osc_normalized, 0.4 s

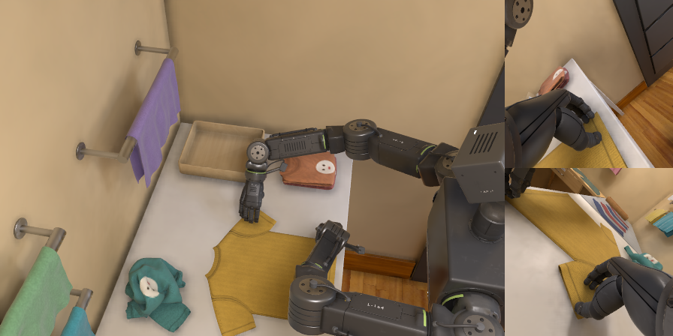R 572 -256 814, 0 0 -100, 0 100 0, 31, tips 13 18 105, 18 61 106, 3 61 105, -10 62 102, -23 63 91. L 333 -184 818, 0 0 -100, 0 100 0, 24, tips 13 -21 104, 18 -57 105, 3 -57 105, -10 -58 102, -23 -60 91. Base. Camera 395 707 2121, 13 -65 -75, -98 -19 0

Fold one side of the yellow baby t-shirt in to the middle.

[0.000, 0.000, 0.000, 0.000, 0.000, 0.000, 0.21, -0.002, 0.000, -0.006, 0.000, 0.000, 0.000, 0.000, 0.009, 0.004, 0.000, 0.000, 0.000, 0.000, 0.000, 0.000, -0.002, -0.001, -0.022, 0.000, 0.000, 0.000, 0.42, 0.000, 0.000, 0.000, 0.000, 0.000, 0.000, 0.000, 0.000, 0.000, 0.000, 0.000, 0.000, 0.000, 0.000, 0.000, 0.000, 0.000, 0.000]
